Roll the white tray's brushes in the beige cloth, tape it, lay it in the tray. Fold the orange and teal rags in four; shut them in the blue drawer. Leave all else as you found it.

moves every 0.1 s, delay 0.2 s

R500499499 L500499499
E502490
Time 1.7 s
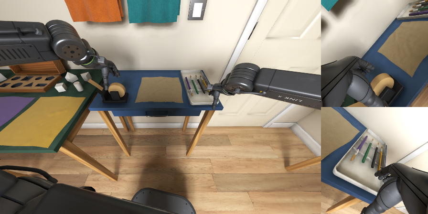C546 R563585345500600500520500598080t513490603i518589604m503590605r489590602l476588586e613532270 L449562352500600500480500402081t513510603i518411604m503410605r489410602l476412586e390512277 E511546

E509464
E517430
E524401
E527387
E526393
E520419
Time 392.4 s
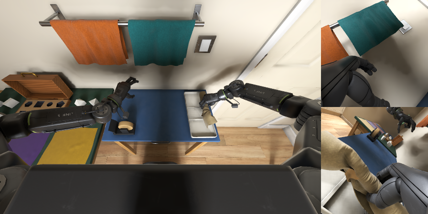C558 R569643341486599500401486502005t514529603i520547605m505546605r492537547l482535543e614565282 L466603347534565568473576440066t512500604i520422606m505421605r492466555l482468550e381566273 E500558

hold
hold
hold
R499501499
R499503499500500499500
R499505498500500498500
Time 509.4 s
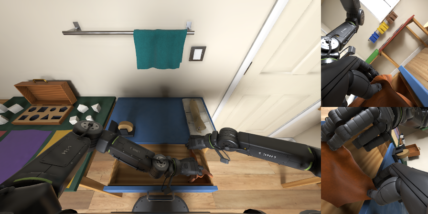C546 R542637312500595532400500500000t515535603i519547605m508547605r492536547l482535543e622569262 L541637283552585509415553500000t513466603i520454605m504454604r492464547l482465543e431589301 E500546

R499514499 L499514499
R498515499 L498514499
R494513500 L494513499
R490511500 L490511499
R486508500 L486509498e488504493
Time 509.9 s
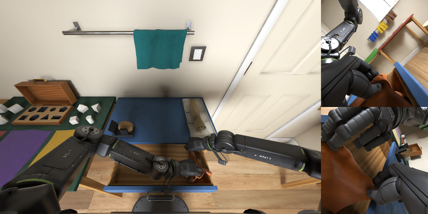C546 R541643312500595532400500500000t515535603i519547605m508547605r492536547l482535543e621572263 L541643283552585509415553500000t513466603i520454605m504454604r492464547l482465543e430593298 E500546

R484507499 L484508499
R484506499 L484507498
R484507499 L484507499500500501500
R484506499 L485506499
R484506499e491510510 L485506499500500502500
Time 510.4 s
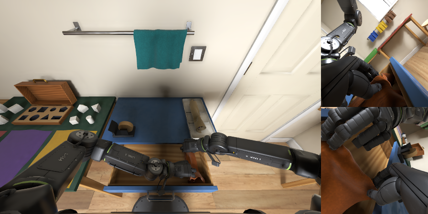C546 R535647312500595532400500500000t515535603i519547605m508547605r492536547l482535543e618577266 L535647283552585509415552500000t513466603i520454605m504454604r492464547l482465543e424595295 E500546

R486505500 L486505499500500502500
R488504500 L488504499500500502500
R491503499 L490503499
R493502499 L494502499500500501500
L496501499
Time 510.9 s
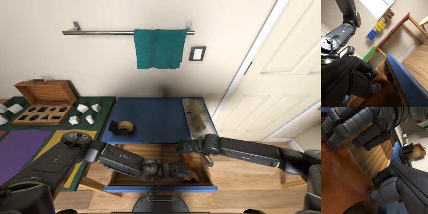C546 R530649312500595532400500500000t515535603i519547605m508547605r492536547l482535543e615581269 L529649283550586509413550500000t513466603i520454605m504454604r492464547l482465543e420594293 E500546

hold
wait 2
R497502499 L497502499500500501500
R495505500 L495505499500500503500
R491509500 L492509500500500505500
R488512500 L489511500500500506500
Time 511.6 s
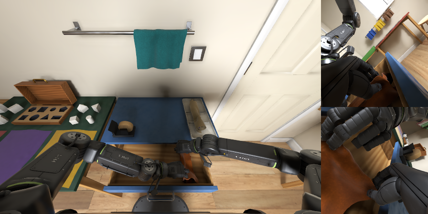C546 R528650312500595532400500500000t515535603i519547605m508547605r492536547l482535543e614582270 L528650283549587509413549500000t513466603i520454605m504454604r492464547l482465543e419594294 E500546

R486514500 L487514499500500507500
R485515500e487520501 L486514500500500508500
R485514500e487522497 L486514499500500509500
R486513499e487523495 L487513499500500509500
R487512499e488519497 L488511499500500509500
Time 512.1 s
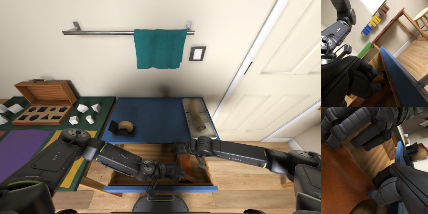C546 R523656313500595532400500500000t515535603i519547605m508547605r492536547l482535543e609589271 L522656283539592509408539500000t513466603i520454605m504454604r492464547l482465543e420590296 E500546

R488511499e488515499 L489510499500500509500
R487510500e488514500 L489510499500500509500
R488509500e488514499 L489509499500500510500
R486508499e488515499 L488508499500500510500
R486507499e487515498 L486507499500500509500
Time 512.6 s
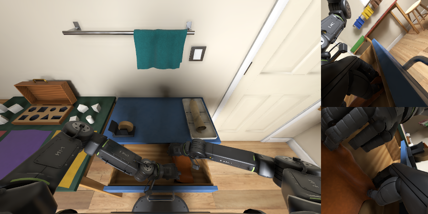C546 R518661313500595532400500500000t515535603i519547605m508547605r492536547l482535543e604597270 L518661283528596509404528500000t513466603i520454605m504454604r492464547l482465543e424585301 E500546

R485506499e487515498 L486506499500500508500
R486504500e487514497 L486504499500500507500
R489503500e489512497 L489503499500500505500
R491502500e491509496 L492501499500500504500
Re495506497 L495501499
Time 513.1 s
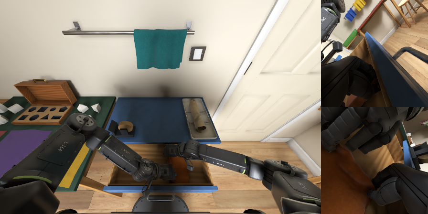C546 R512663313500595532400500500000t515535603i519547605m508547605r492536547l482535543e599602269 L512663283516598509401516500000t513466603i520454605m504454604r492464547l482465543e427580304 E500546

hold
hold
hold
hold
hold
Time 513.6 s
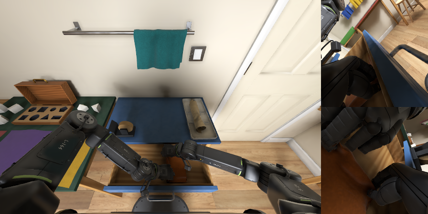C546 R510664313500595532400500500000t515535603i519547605m508547605r492536547l482535543e597604268 L510664283513599509401513500000t513466603i520454604m504454604r492464547l482465543e427578305 E500546

hold
R498500499t501519491i499490496m497489494r500500501 L498500499t502481491i498509496m501508496
R496500499t499504497i500501499m498499497l501499502 L497500499t501495498i499498500m501497500r500501501l500500501
R495500500t498485502i501514501m498514500r500498505l500499503 L495500499t500514501i500485501m501484501r500502505l501502505
R494500500t498476502i501519501m499520500r500497506l500498506 L495500499t499523502i500480501m500479502r500503506l501502506
R494499500t498473502i501518501m498520501r500499506l500499505 L495499499t499526501i500480500m500482501r500501506e492502496
R495498499t499485500i500509500m499510500r500500504 L495499499t500514500i500490499m500491500l500500503e490502496
R495499499t500495500r500500502 L494499500i500497500r500500502
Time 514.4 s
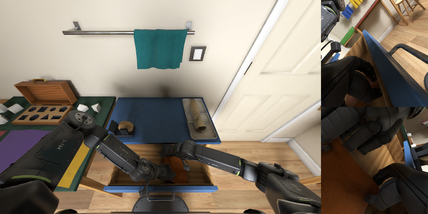C546 R508664313500595532400500500042t513512605i520566606m505567605r492534554l482533549e596605268 L508664283513599509401513500042t512488604i520433605m505433605r492467554l482467549e425579304 E500546

R495499499m500499500l500500501 L494499500l500500501
R495499499t500501500r500500501 L495499500t500499500
R495499499 L495499499
hold
hold
